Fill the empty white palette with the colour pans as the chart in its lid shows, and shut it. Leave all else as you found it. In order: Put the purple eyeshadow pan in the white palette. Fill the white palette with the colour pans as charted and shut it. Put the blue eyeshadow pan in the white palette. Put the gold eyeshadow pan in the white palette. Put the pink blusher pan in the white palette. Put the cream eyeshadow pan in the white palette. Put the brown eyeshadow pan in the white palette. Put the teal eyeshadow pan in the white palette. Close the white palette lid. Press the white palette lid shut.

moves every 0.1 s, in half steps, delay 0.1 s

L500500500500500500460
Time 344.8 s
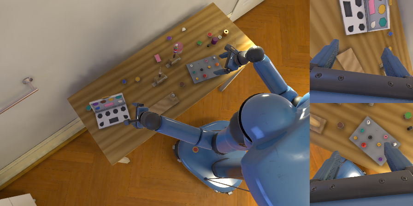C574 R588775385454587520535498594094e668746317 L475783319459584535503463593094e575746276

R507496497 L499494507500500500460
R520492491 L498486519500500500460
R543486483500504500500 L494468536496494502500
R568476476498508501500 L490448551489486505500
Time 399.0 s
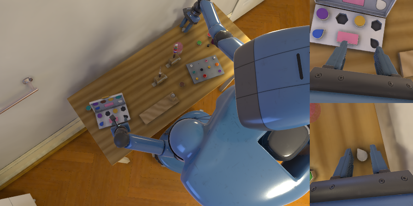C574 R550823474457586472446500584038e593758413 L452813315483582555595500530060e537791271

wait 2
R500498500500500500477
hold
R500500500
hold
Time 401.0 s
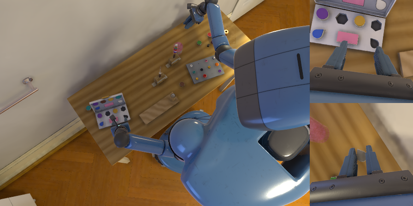C574 R553807469448585491483500598023e598772400 L452813315483582555595500530060e537791271

R504454458500572504500
R506452454500576506500
R508452450500576506500
R510448450500572504500
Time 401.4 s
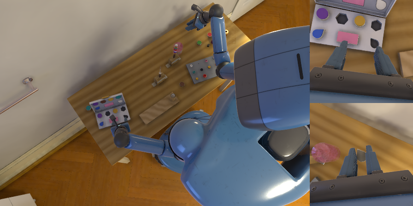C574 R554797459448583521537500593023e601784381 L452813315483582555595500530060e537791271

R512442449502564502500
R510450458502542502500
R507466472500518502500
R503484488
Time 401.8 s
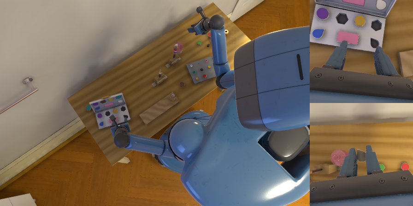C574 R556785449459582541570500571023e601788367 L452813315483582555595500530060e537791271

hold
R500498500
hold
hold
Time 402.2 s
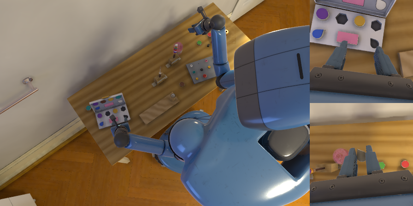C574 R557784448459582541571500571023e601788367 L452813315483582555595500530060e537791271

hold
hold
R500500502
hold
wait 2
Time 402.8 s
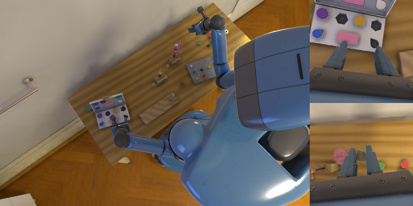C574 R557784448459582541571500571023e601788367 L452813315483582555595500530060e537791271

B500501499
B499504498
B497508496
R500498498 B495513494
B494518491
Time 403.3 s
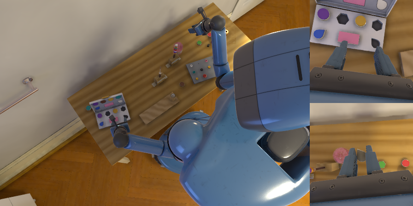C574 R557784447460582541571500570023e600788366 L451813314483582555596500529060e536791269

B494522490
B493525488
B491529486
B490532484
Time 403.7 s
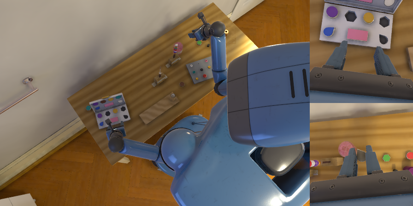C574 R556784438461582543574500567023e597788357 L446813309485582555597500526060e530791263

B489535483
B489538482
B488542480
B487544479
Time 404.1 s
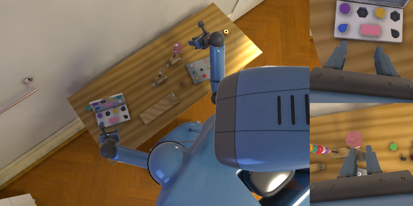C574 R556784425463582545577500563023e592788342 L439813302488582556598500521060e520791251

B486547478
B486549477
B486550476
B485551475
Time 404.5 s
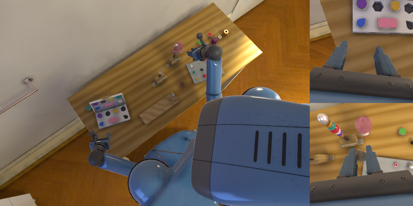C574 R553784407467582547582500558023e584788323 L427813293492582557599500514060e505791237

B484553475
B484554474
B485554474
B485554474
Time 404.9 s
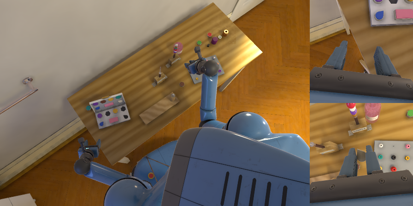C574 R549784388470582550586500551023e573788302 L415813285497582557600500506060e488791223

B484555474
B484555474
B484553475
B485551475
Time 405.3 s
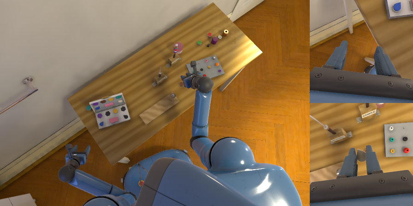C574 R543784369475582552590500544023e560788281 L400813277501582557600500498060e468791209

B485550476
B486549476
B486547477
B487545479
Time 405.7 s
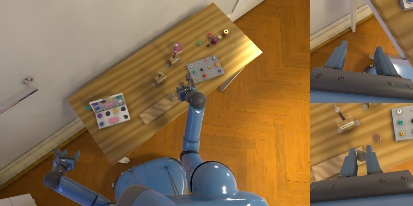C574 R536784352479582554593500537023e546788263 L387813271506582557599500490060e450791198

B488542481
B489539481
B489536482
B490533484
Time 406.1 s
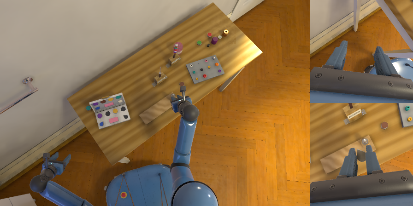C574 R529784339482582555595500531023e534788248 L376813267509582557599500484060e433791190

B491529486
B492526488
B493522490
B494518491
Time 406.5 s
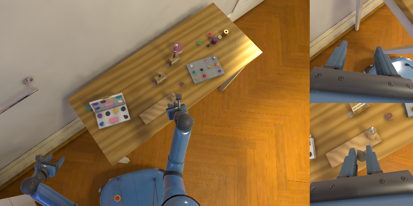C574 R524784330484582556596500527023e524788239 L368813264512582556598500480060e421791185

B496514493
B497510495
B498505497
hold
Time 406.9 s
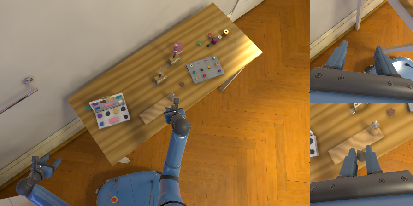C574 R522784326486582556597500525023e519788234 L364813263513582556598500478060e415791183

hold
hold
hold
hold
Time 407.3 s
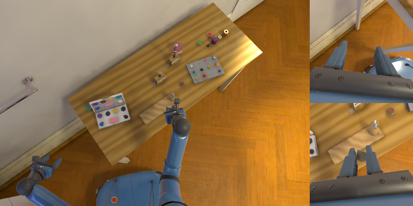C574 R522784326485582556597500525023e519788234 L365813264513582556597500478060e415791183

hold
E488499
E463497
E430494
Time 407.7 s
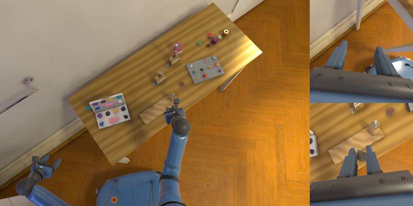C574 R522784326486582556597500525023e519788234 L364813263513582556597500478060e415791183

E400492
E381490
E379490
E394492
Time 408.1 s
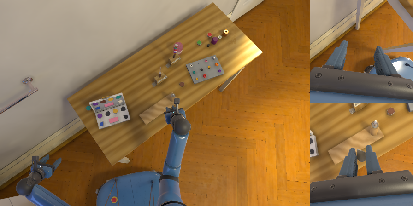C574 R522784326485582556597500525023e519788234 L364813263513582556597500478060e415791183

E424494
hold
hold
hold
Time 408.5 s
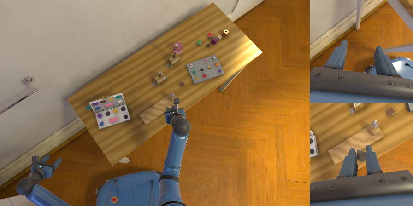C574 R522784326485582556597500525023e519788234 L364813263513582556597500478060e415791183

hold
hold
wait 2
R488504500
R469510500
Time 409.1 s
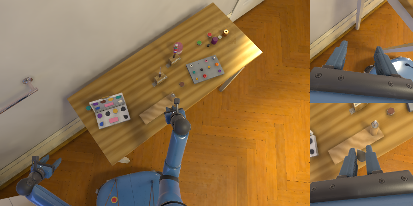C574 R522784326485582556597500525023e519788234 L364813263513582556597500478060e415791183

R445518499500494500500
R427524497498490500500
R415528497498486500500
R409528496498482500500
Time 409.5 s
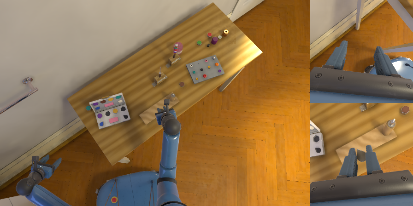C574 R509789325483582554595500530023e516789231 L364813263513582556597500478060e415791183

R409528496496480499500
R409528494496480499500
R411530494498480500500
R411534494498478500500
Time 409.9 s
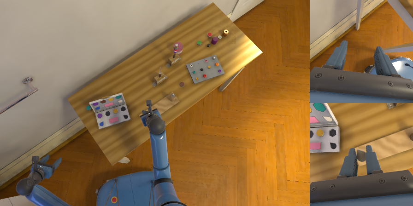C574 R488795324476584549590500544023e512789229 L364813263513582556597500478060e415791183

R413536496498478500500
R415540497496480499500
R423548498496482499500
R432556502498484500500
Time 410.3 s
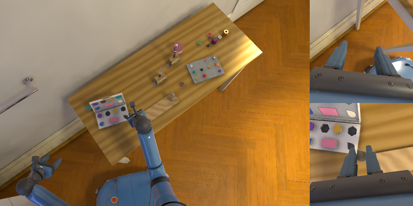C574 R469804324470585543582500558023e509789230 L364813263513582556597500478060e415791183

R448556506500488500500
R466550507500492500500
R482538507
R493522505
